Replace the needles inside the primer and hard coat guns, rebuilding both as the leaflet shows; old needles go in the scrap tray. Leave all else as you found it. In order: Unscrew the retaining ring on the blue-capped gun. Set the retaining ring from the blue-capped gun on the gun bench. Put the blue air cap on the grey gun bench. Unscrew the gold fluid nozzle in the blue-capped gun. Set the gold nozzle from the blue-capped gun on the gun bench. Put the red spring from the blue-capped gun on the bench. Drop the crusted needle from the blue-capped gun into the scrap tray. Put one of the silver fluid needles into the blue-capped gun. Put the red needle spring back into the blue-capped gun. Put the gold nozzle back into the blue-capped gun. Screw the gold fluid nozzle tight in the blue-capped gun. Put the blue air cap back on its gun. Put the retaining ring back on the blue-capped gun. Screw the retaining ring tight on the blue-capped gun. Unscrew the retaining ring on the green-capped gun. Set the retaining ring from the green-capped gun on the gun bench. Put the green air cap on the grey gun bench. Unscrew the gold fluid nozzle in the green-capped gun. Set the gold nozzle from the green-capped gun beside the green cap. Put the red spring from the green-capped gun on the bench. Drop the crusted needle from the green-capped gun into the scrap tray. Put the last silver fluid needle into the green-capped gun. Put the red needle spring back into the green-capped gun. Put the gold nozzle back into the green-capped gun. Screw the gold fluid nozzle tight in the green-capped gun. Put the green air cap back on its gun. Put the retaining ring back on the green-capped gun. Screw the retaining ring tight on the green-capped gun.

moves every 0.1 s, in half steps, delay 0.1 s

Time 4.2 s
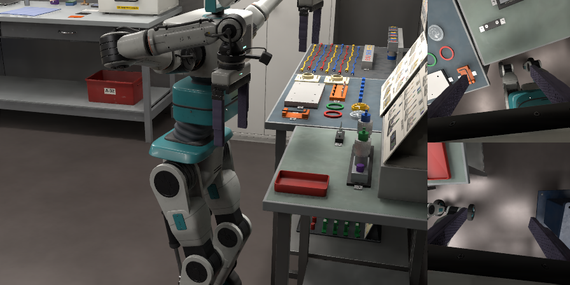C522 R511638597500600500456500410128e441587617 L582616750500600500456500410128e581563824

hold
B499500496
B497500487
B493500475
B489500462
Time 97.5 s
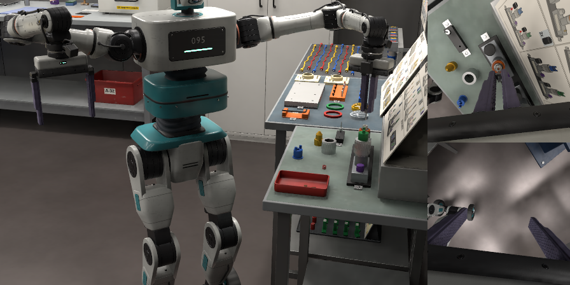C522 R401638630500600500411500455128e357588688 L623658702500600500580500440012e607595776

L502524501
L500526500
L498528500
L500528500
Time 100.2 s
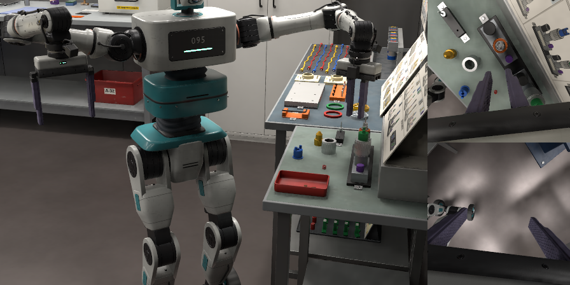C522 R401638630500600500411500455128e357588688 L608662692500600500575500433028e606594767

L437550454500510500500
L437552454500510500500
L439556456498510500500
L444554459498510500500
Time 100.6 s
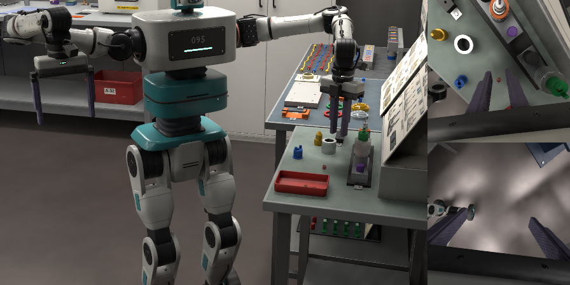C522 R401638630500600500411500455128e357588688 L595674682500600501569500428028e604596755

L454544466498510500500
L467532475
L482516488500502500500
L495504497500502500500
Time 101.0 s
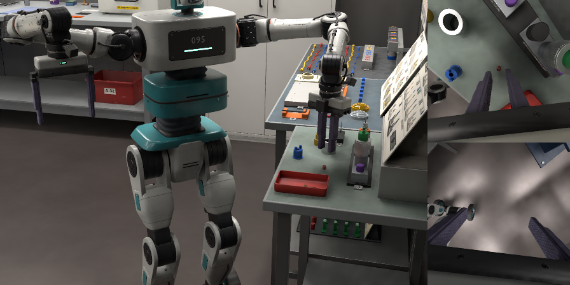C522 R401638630500600500411500455128e357588688 L587681676500600500566500425028e602599748

hold
hold
L502512500
L502526500e500506498
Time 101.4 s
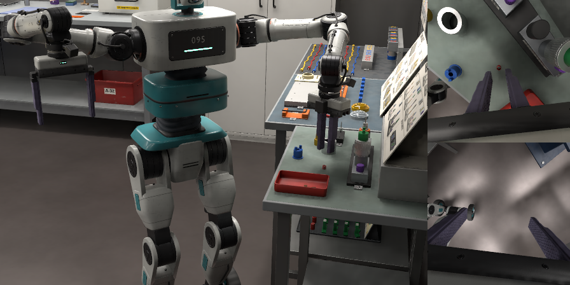C522 R401638630500600500411500455128e357588688 L587682676500600500565500424028e602599748

L500542500e499510494
L500550500e498514490
L500548500e498516492
L500538500e499516494
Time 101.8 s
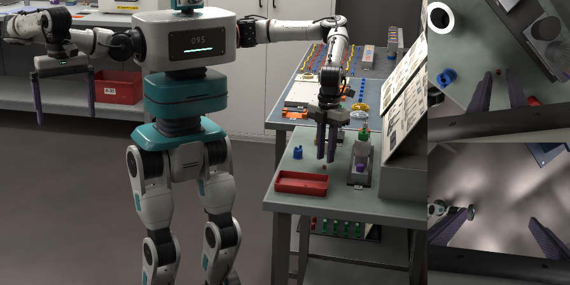C522 R401638630500600500411500455128e357588688 L587692676500600500565500424028e602602746

L500524500e499512496
L500516500e502510500
hold
hold
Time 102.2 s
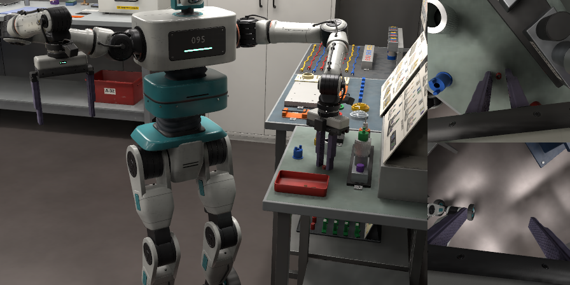C522 R401638630500600500411500455128e357587688 L587695676500600500565500424028e602604746

L500502500
L500500500500500500472
hold
hold
hold
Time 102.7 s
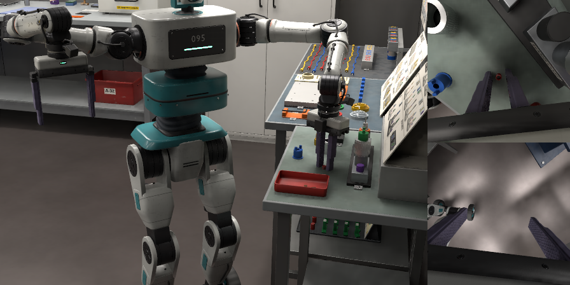C522 R401638630500600500411500455128e356587688 L587696676500600500565500424019e602604746

hold
hold
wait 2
L500492500
L502480501
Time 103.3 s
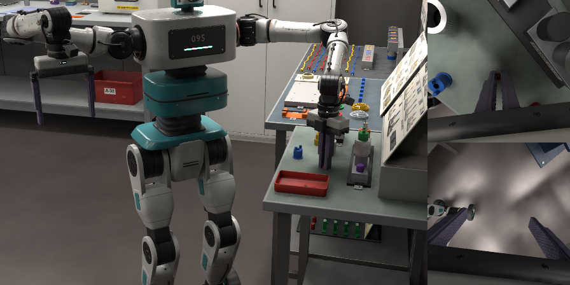C522 R401638630500600500411500455128e356587688 L587695676500600500565500424010e602604746

L518458512500496500500
L533440525500492500500
L546430536500490502500
L554430542500490502500
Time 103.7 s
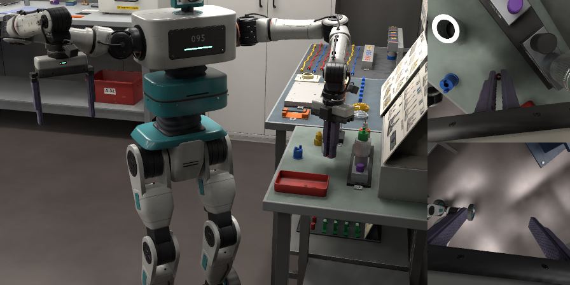C522 R401638630500600500411500455128e356587688 L594683681500600500569500428010e605600754

L558432543502490500500
L561434544502488500500e508478548
L563436546502488500500e506480548
L564440548500490500500e504484548
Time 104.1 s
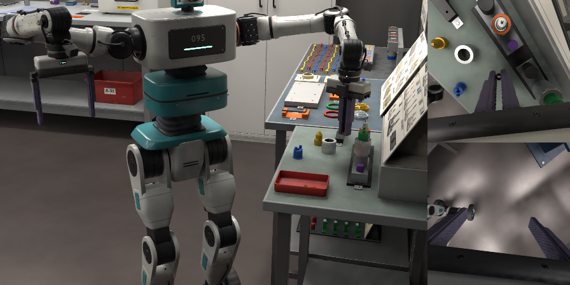C522 R401638630500600500411500455128e356587688 L607669691500600500575500434010e607596766

L566444547500490500500
L566450547502490500500
L554470540502492500500
L538490529501494498500
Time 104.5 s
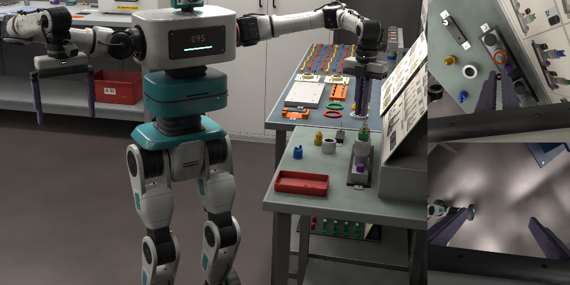C522 R401638630500600500411500455128e357587688 L620658701499600500579501439010e607595775

L522502515
L507502504
hold
hold
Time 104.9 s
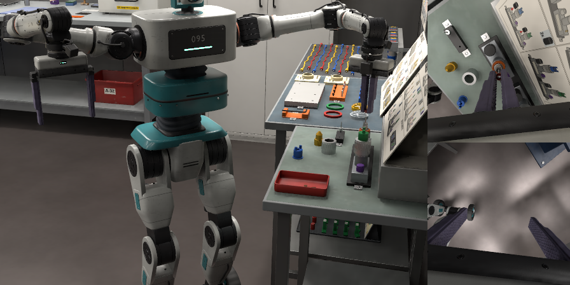C522 R401638630500600500411500455128e357587688 L623659703500600500580500440010e607595776

L500508500
L500516500
L500528500
L500534500
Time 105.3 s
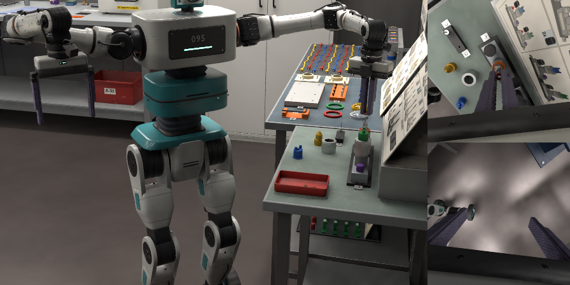C522 R401638630500600500411500455128e357587688 L623662703500600500580500440010e608596776

L500530500
L500520500
L498510500
hold
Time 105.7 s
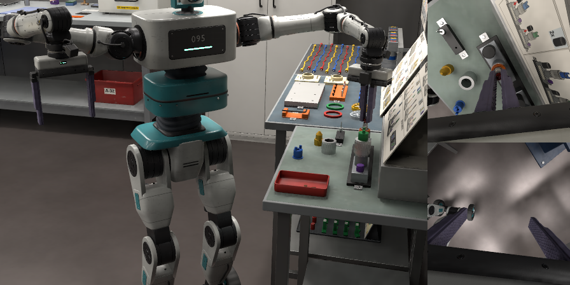C522 R401638630500600500411500455128e357587688 L623667703500600500580500440010e608598776

hold
hold
L502500500500500500518
hold
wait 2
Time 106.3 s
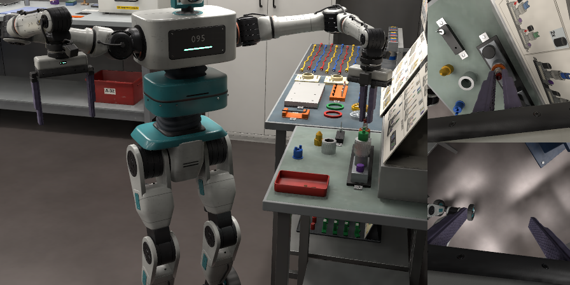C522 R401638630500600500411500455128e357587688 L623667703500600500580500440028e608598776

hold
hold
L498476500
L495452503500500500520e497480505
L479448516500502500500
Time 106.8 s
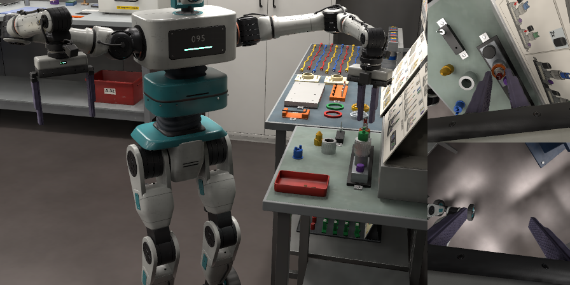C522 R401638630500600500411500455128e357587688 L623663703500600500580500440028e608596777

L458458531500506500500
L442480546500508502500
L431502553500510502500
L429522555500510502500
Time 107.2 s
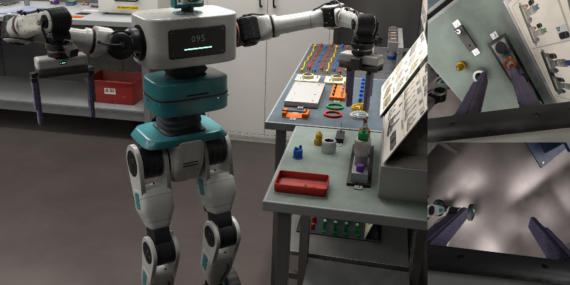C522 R401638630500600500411500455128e357587688 L613657710500600500577500436048e607597787

L431534553500508502500
L434546550500508502500
L440554546502510501500
L450566538502510501500
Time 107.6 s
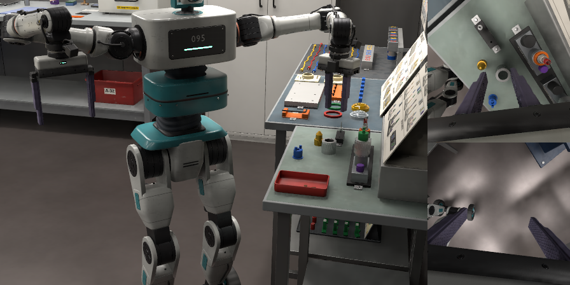C522 R401638630500600500411500455128e357587688 L598665721500600499573499431048e606603797

L460572529500508502500
L474564519500506502500
L488550509500504500500
L497528503
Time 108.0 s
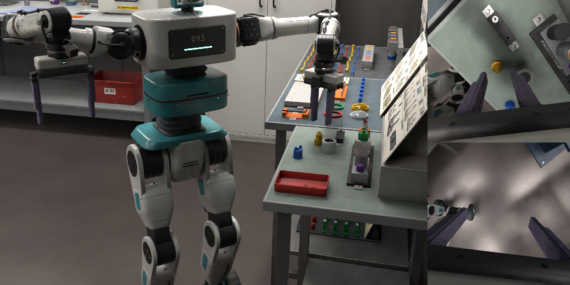C522 R401638630500600500411500455128e357587688 L591679727500600500569500427048e605606800

hold
hold
L500510500500502500500
L502526500
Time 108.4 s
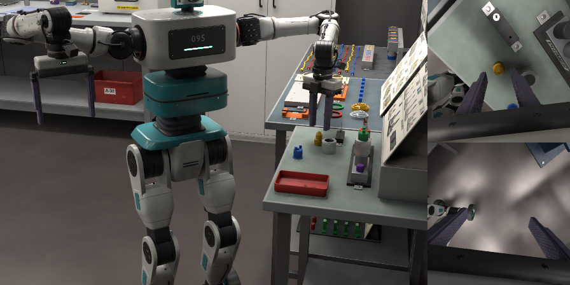C522 R401638630500600500411500455128e357587688 L591681727500600500568500427048e605606800

L502550500
L500566500
L500554500
L498532500e502498493
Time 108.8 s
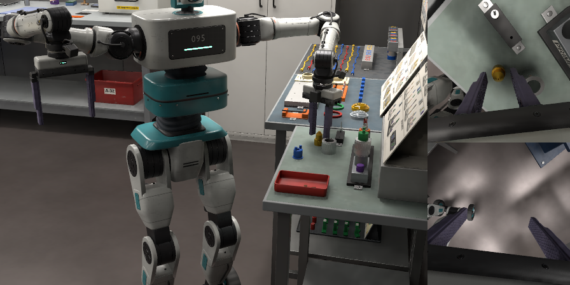C522 R401638630500600500411500455128e357587688 L591693727500600501568500426048e606607798

L500514500498500500500e501496498
hold
hold
L500500500500500500460
